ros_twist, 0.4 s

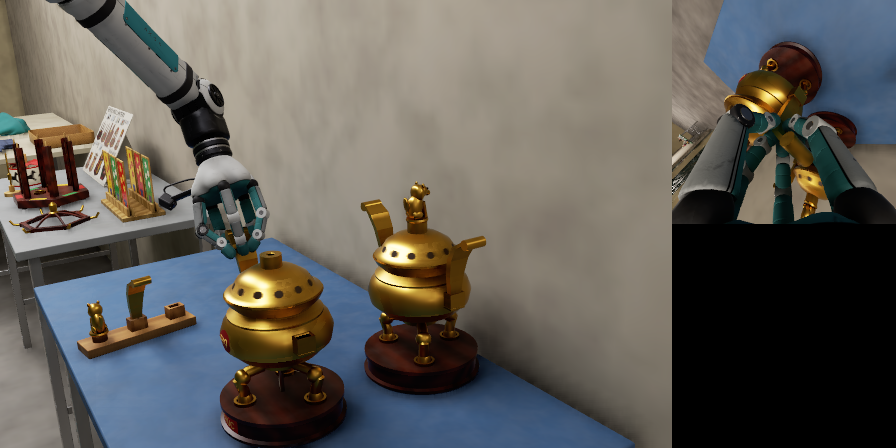R 508 303 238, 24 -48 -84, 91 41 2, 16, tips 0 -21 145, 9 -3 146, 10 9 145, -9 10 144, -9 -3 146. Base. Camera 590 -800 587, 6 96 -28, 100 -8 -6

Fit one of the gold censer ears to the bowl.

twist: {linear: {x: -0.002, y: 0.004, z: 0.000}, angular: {x: 0.00, y: 0.00, z: 0.00}}
gripper: {position: 0.004}
thumb: {thumb_x: -0.003, thumb_y: -0.048, thumb_z: 0.028}
index: {index_x: 0.075, index_y: 0.000, index_z: 0.053}
middle: {middle_x: 0.057, middle_y: 0.035, middle_z: 0.043}
ring: {ring_x: -0.048, ring_y: 0.028, ring_z: 0.033}
little: {little_x: -0.085, little_y: 0.003, little_z: 0.068}
cmd_vel: {linear: {x: 0.000, y: 0.000}, angular: {z: 0.000}}
